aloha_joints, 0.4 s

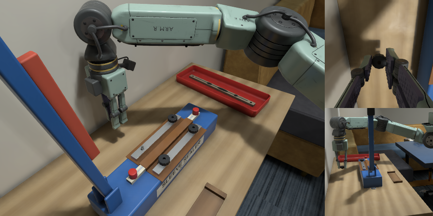R joints 13 108 -93 68 -72 95 137, 800 231 84, 0 0 -100, -99 -13 0, 24. Torso joints 541. Base. Camera 394 417 461, 58 -51 -63, -67 -74 -2
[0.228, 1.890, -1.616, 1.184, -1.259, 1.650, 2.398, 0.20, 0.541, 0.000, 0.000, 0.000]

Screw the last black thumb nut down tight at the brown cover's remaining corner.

[0.214, 1.922, -1.600, 1.143, -1.238, 1.690, 2.381, 0.13, 0.541, 0.000, 0.000, 0.000]
